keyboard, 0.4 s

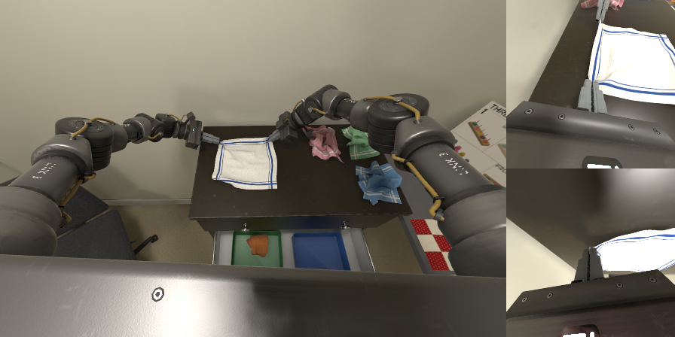R 82 627 562, -56 82 13, 2 17 -98, 2. L -160 635 557, 85 52 11, 2 17 -98, 2. Base. Camera 1052, 0 84 54, 100 0 0

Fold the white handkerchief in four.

R> d1 r34 s31 k3 x2 L> d1 r34 s31 k3 l1 x2
